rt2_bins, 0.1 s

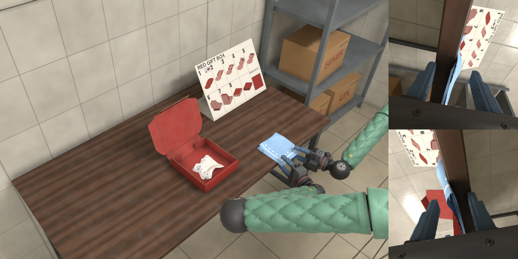R 628 -126 1, 98 19 0, 0 0 -100, 43. L 633 -29 1, 96 -29 0, 0 0 100, 52. Base. Camera 147 1037 1214, 52 -52 -68, -71 -70 0

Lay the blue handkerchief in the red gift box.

0 128 128 128 128 128 128 172 128 128 128 128 128 128 170 128 128 128
